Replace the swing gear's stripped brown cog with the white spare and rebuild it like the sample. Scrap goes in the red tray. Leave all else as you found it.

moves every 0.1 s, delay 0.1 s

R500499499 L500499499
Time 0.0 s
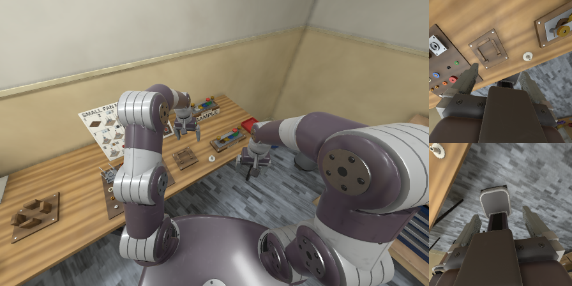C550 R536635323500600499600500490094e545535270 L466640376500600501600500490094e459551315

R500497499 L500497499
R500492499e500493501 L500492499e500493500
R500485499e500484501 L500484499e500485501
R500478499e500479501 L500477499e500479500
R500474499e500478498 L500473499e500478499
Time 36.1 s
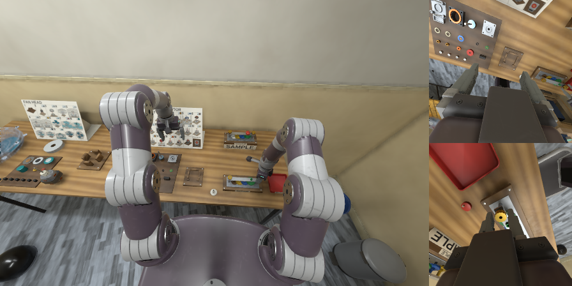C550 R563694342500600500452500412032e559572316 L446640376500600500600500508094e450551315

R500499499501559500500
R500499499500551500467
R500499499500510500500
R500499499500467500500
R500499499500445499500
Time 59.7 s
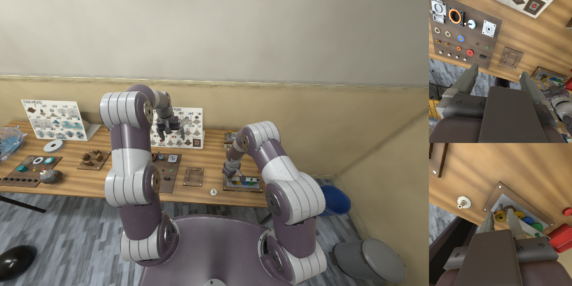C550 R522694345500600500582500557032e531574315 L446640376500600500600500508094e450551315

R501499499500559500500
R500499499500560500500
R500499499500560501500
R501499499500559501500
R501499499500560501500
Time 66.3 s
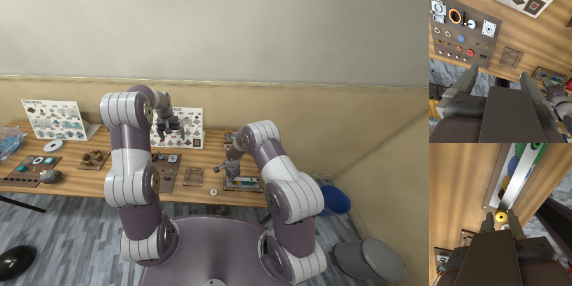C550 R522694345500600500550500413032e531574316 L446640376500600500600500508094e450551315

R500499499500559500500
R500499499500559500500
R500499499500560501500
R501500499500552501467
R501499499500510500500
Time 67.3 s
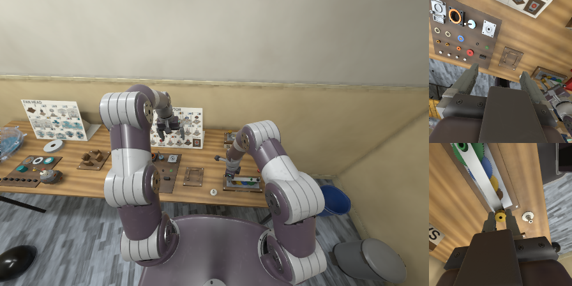C550 R522694345500600500478500402024e531574315 L446640376500600500600500508094e450551314

R500498499501441499500
R500498499501441500500
R500498499500440500500
R500498499500441500500
R500498499500441500500
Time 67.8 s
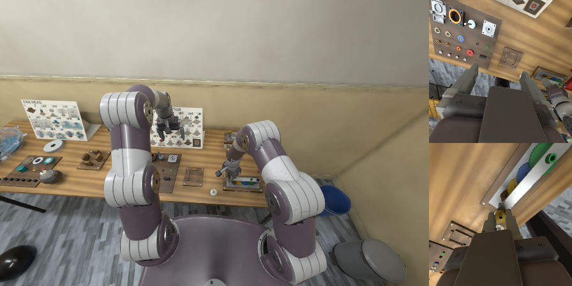C550 R522694345500600500578500438024e530574315 L446640376500600500600500508094e450551314

R500498499500441500500
R500498499501440500500
R500497499501441500500
R500497499500441500500
R500497499500440499500
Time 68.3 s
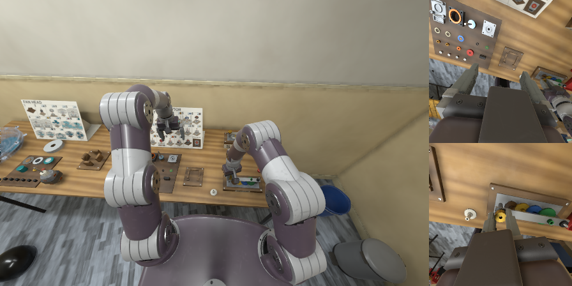C550 R522694345500600500591500542024e531574315 L446640376500600500600500508094e450551314

R500497499501440499500
R500497499501441500500
R500497499501440500500
R499497499501441500500
R499497499501441499500
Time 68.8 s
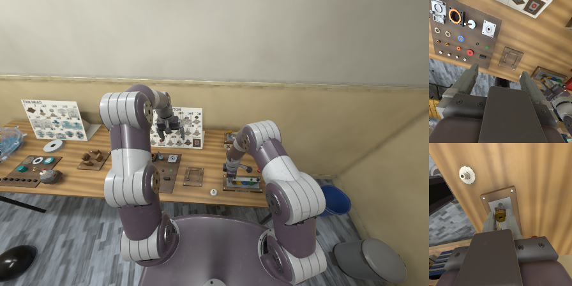C550 R522694345500600500503500600024e531574315 L446640376500600500600500508094e450551314

R500497499501441499500
R500499499500440500500
R500499499500440500500
R500499499500440500500
R500499499500444500500
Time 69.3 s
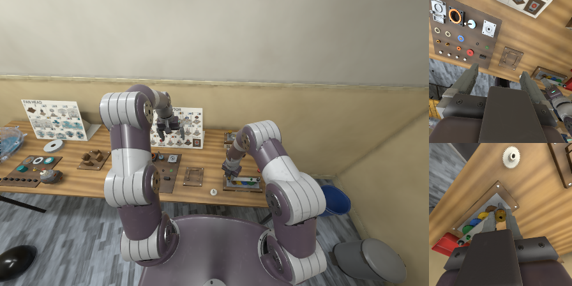C550 R522693345500600500412500548024e531573315 L446640376500600500600500508094e450551315

R500499499500465500500
R500499499500487500500
hold
hold
R500490499501505500500
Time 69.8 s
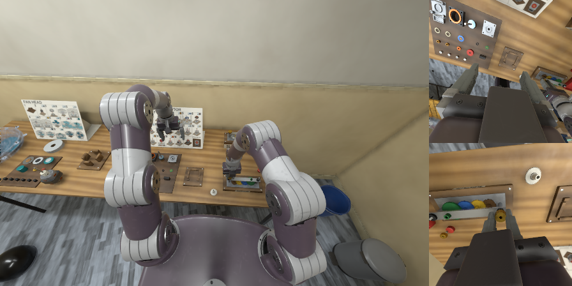C550 R522693345500600500400500496024e531573315 L446640376500600500600500508094e450551315

R498482500501513500500
R488487503500528501500
R477499507499542501500
R469514511499548500500
R466525512500549500500
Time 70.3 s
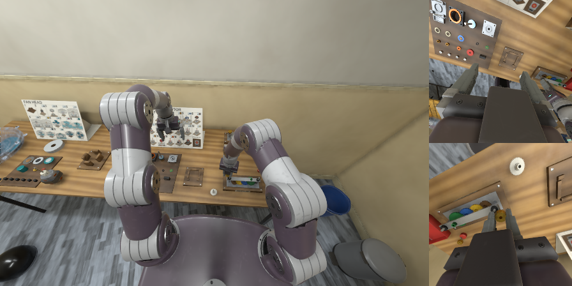C550 R517689347500600500406500535024e528572314 L446640376500600501600500508094e450551315

R469534510501550501500
R475538508501550501500
R483536505501549501500
R491531502501547501500
R497523500501535501500
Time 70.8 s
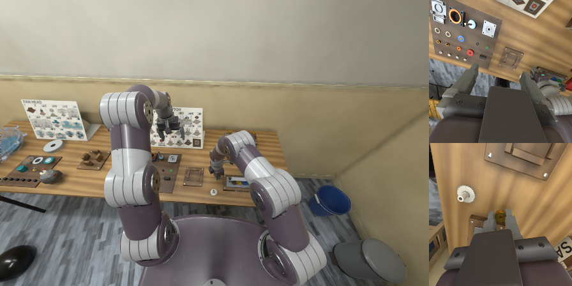C550 R502707352501600499470501595024e518590319 L446640376500600500600500508094e450551314

R500514500500521501500
R501506499500510501500
hold
R501500499
hold
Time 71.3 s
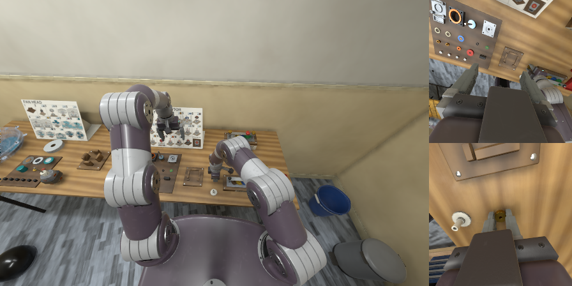C550 R501714353499600500507500600024e517596321 L446640376500600500600500508094e450551315

R501500499500500500510
hold
hold
hold
R501497499
R501487499
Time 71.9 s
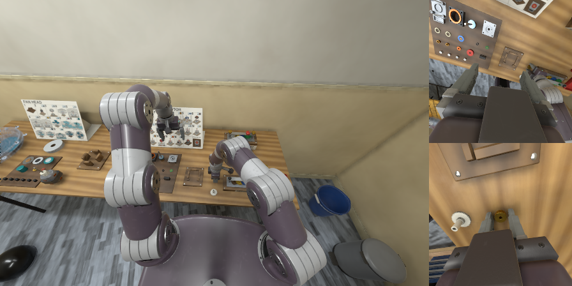C550 R501714353500600500507500600034e517596321 L446640376500600500600500508094e450551314

R503474498
R512463496
R523457495
R534461493
R543468492
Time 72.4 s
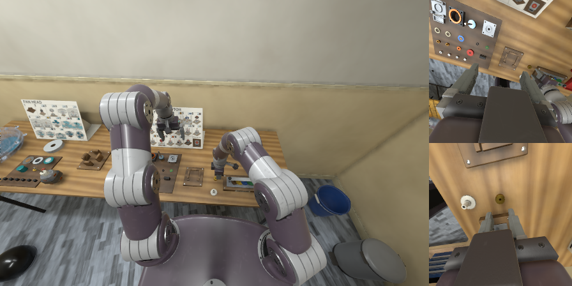C550 R508697352499600501507500600034e521583318 L446640376500600500600500508094e450551314

R548476490500500499500
R551482490
R553489489
R553495489
R552504489
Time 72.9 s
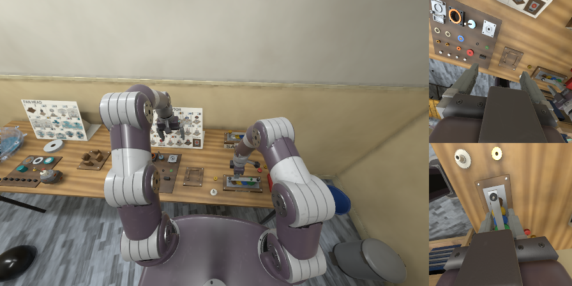C550 R533688347499600501507499600034e537569314 L446640376500600500600500508094e450551315

R548513491
R533520493
R516523496
R505519498
R501511499
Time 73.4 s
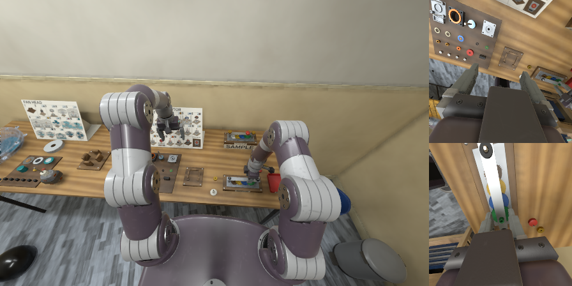C550 R550696343499600500507500600034e549573316 L446640376500600500600500508094e450551315

R500504499
R500501498
hold
R500500499500500500466
hold
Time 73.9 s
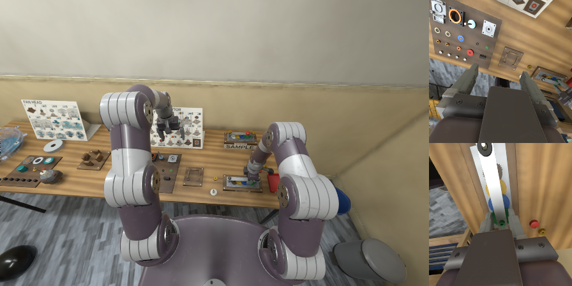C550 R550698343500600500507500600034e550576318 L446640376500600500600500508094e450551315

hold
R501499499
hold
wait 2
R500490499
R500481499
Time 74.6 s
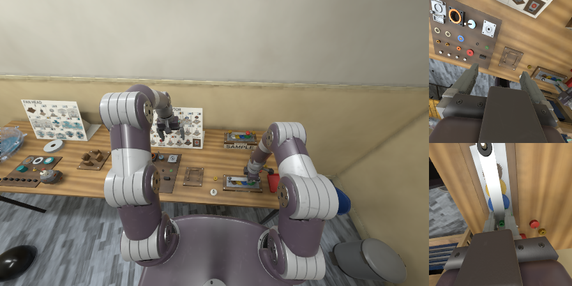C550 R550698343500600500507500600021e550576318 L446640376500600500600500508094e450551314

R499477500
R497480503
R490491514
R483504527
R478516534
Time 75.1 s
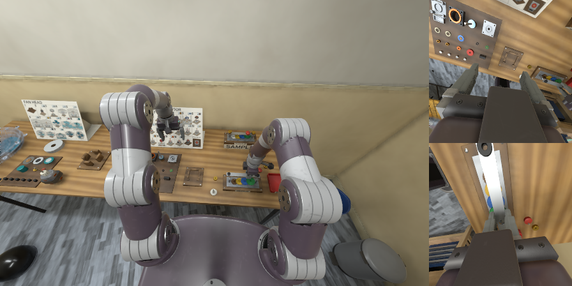C550 R547691348500600500507500600021e548570315 L446640376500600501600500508094e450551315

R476522536
R476528535
R479532531
R484534523
R490532515
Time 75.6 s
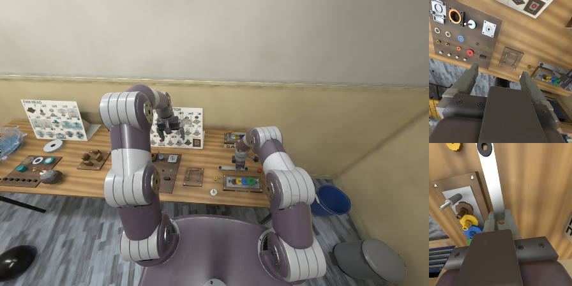C550 R536705366500600499507501600021e541588325 L446640376500600501600500508094e450551314

R495524507
R498516502
R500507499
hold
hold
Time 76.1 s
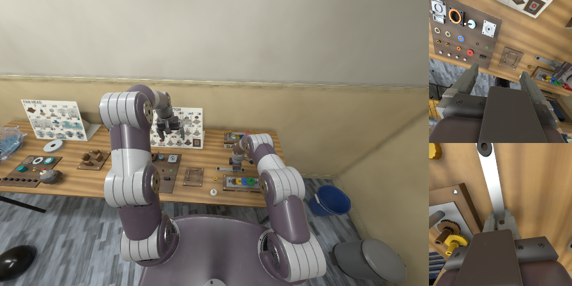C550 R534714369500600500507500600021e539600328 L446640376500600500600500508094e450551314

hold
R501500499500500500511
hold
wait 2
R500498499
R501489499
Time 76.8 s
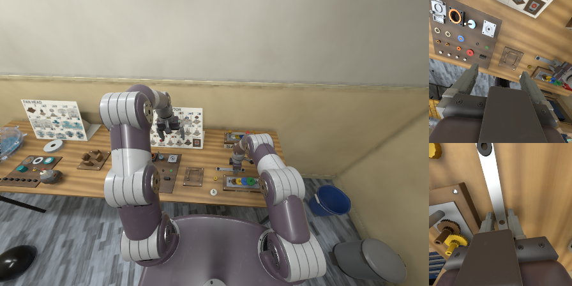C550 R534715369500600500507500600032e539600329 L446640376500600500600500508094e450551314

R502478497500500500496
R508468490
R515464481
R520466473
R524470469
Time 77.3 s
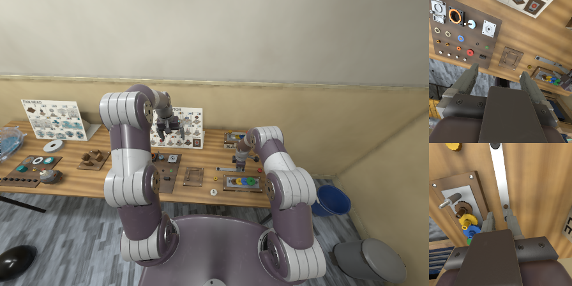C550 R538701363500600501507499600028e541587325 L446640376500600500600500508094e450551314

R527476466
R529483464
R527492466
R522502471
R513511482e509504504 Le499501501
